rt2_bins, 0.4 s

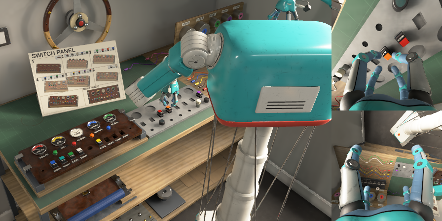R 387 -160 474, 0 0 -100, 0 100 0, 126, tips 0 -73 123, 72 0 123, 0 72 123, -72 0 123. L 383 302 71, 2 -2 -100, -57 82 -3, 35, tips 0 24 123, 24 0 123, 0 -24 123, -24 0 123. Base. Camera -996 509 1111, 78 -11 -62, -9 -99 6

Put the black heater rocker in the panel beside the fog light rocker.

0 128 128 128 128 128 128 0 128 128 128 128 128 128 128 128 128 128 128 128 128 127 121 131 128 128 184 128 128 128 128 128 128 128 128 128 128 128 128 128 128 128
